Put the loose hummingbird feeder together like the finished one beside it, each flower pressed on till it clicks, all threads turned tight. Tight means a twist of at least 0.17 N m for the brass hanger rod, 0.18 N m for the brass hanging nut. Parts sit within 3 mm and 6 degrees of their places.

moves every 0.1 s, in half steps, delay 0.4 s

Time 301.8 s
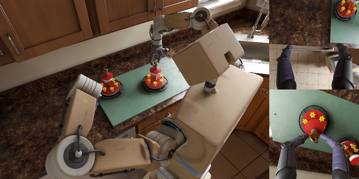C545 R524675493500600500445500416032t500476646i500524646e576595471 L430654376472588538581500559126t500575646i500426647e456598296

R503498499498376499500e495504497
R503498499500376500500
R503500499499378502500e495506501
R505498499500378500500e496506502
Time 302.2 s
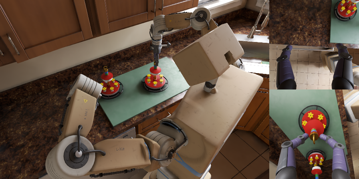C545 R524675493500600500526500404032t500476646i500524646e576595471 L430654376472588538581500559126t500575646i500426647e456598296

R504498500500378500500e495508501
R504498500500376500500
R503498499497376501500e494502499
R504496498500378500500e495506501
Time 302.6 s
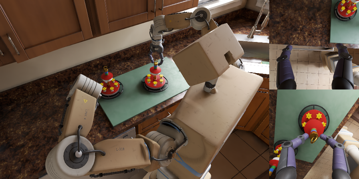C545 R524675493500600500590500457032t500476646i500524646e576595471 L430654376472588538581500559126t500575646i500426647e456598296

R503498499500378500500
R504500500500378500500e495500497
R504498500499380502500e495502501
R505498499499386502500
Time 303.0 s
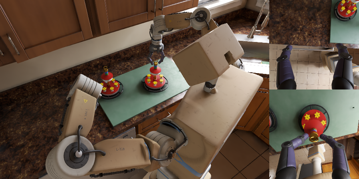C545 R524675493500600499595500531032t500476646i500524646e576594471 L430654376472588538581500559126t500575646i500426647e456598296

R504498500500424500500
R503496499500468500500
hold
hold
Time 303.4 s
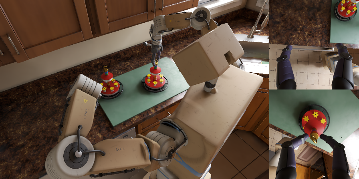C545 R524675493500600500531500595032t500476646i500524646e576594471 L430654376472588538581500559126t500575646i500426647e456598296

hold
hold
R505500499
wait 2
R504498500
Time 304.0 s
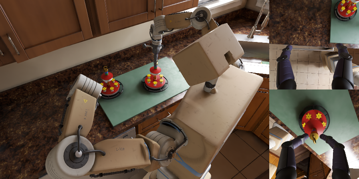C545 R524675493500600500518500598032t500476646i500524646e576593470 L430654376472588538581500559126t500575646i500426647e456598296

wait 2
Rt500504500i500496500
R503496499500502500500
R503496499500506500500
R503496499500508500500t500504500i500496500
R504498500500512500500t500499500i500496500
R504498500500518500500i500496500
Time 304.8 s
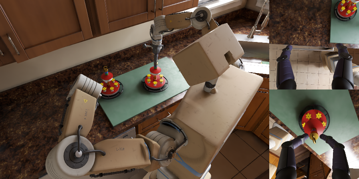C545 R524675493500600500518500598031t500476646i500524646e576594470 L430654376472588538581500559126t500575646i500426647e456598296

R504500500500530500500t500502499i500498499
R504500498500544500500t500506499i500494498
R504500498500568500500t500510498i500489496
R503500499502592501500i500488496
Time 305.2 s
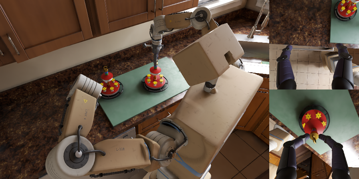C545 R524675493500600500525500597024t500479646i500519646e576594471 L430654376472588538581500559126t500575646i500426647e456598296

R504502500502608501500t500509497
R504502500500614500500i500487496
R504504500500618500500
R504504500500616500500i500488496
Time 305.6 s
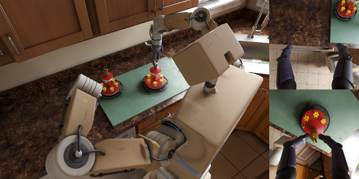C545 R524675493500600500559500580021t500481646i500518646e576596472 L430654376472588538581500559126t500575646i500426647e456598296

R504502500501614498500
R504502500501616498500
R504502500501616498500
R505502499500616500500
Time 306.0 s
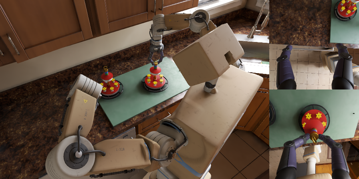C545 R524676493500600500599500514019t500482646i500518646e575600475 L430654375472588538581500559126t500575646i500426647e456597296

R505500499500616500500
R506500501500616500500
R506502501500618500500
R505502499501616498500
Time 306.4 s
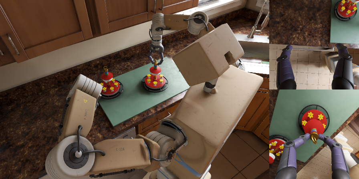C545 R524676493500600500578500437020t500481645i500518646e575602476 L430654376472588538581500559126t500575646i500426647e456597296

R505500499501618498500
R505500499500616500500
R507502500500616500500
R507502500500614500500
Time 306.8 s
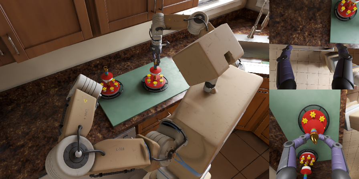C545 R524676493500600499519499402020t500482645i500518646e575602476 L430654376472588538581500559126t500575646i500426647e456597296

R505500499501618498500
R505500499501616498500
R505502499500618500500
R505502499502616501500
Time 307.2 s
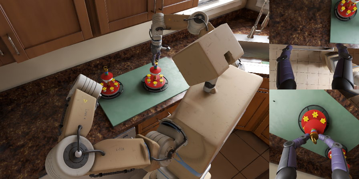C545 R524676493500600499433500426020t500482645i500518646e575602476 L430654376472588538581500559126t500575646i500426647e456597296

R505502499500618500500
R505502499500614500500
R505500499500614500500
R505500499500616500500
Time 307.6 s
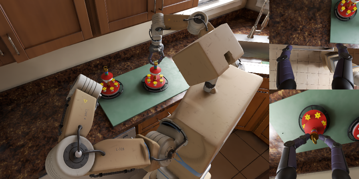C545 R524676493500600500401500487020t500482645i500518646e575602476 L430654376472588538581500559126t500575646i500426647e456597296

R504502498500592500500
R504500498500548500500
R505500499500514500500
hold
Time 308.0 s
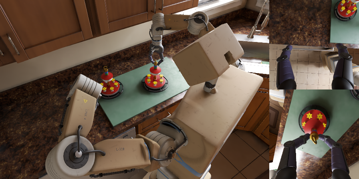C545 R524676493500600500430500571020t500482645i500518646e575602476 L430654376472588538581500559126t500575646i500426647e456598296

hold
R504498498t500504499i500494499
R504498498500496500500t500501500i500499500
R503498499500490500500t500498500i500502500
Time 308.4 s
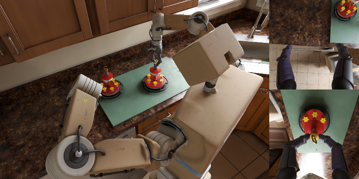C545 R524676493500600500455500590020t500482645i500518646e575602476 L430654376472588538581500559126t500575646i500426647e456598296

R503498499500478500500t500496500i500504500e497488489
R503496499500442500500e500470479
R505494499500406500500
R505496499500384500500t500498500i500502500
R504498500497380501500
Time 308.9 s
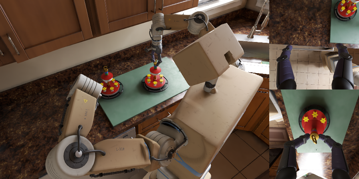C545 R524676493500600500452500588023t500480646i500520646e575601476 L430654376472588538581500559126t500575646i500426647e456598296

R504498500497382501500t500498500
R503498499500384500500i500501500
R504498498500382500500e496500495
R503498499500380500500
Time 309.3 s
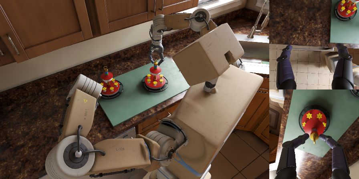C545 R524675493500600500408500540029t500477646i500523646e576596472 L430654375472588538581500559126t500575646i500426647e456597296

R504498500499382502500e496506502
R504498500500382500500e496508502
R504498500500382500500e495508504
R503498499500382500500e493504500
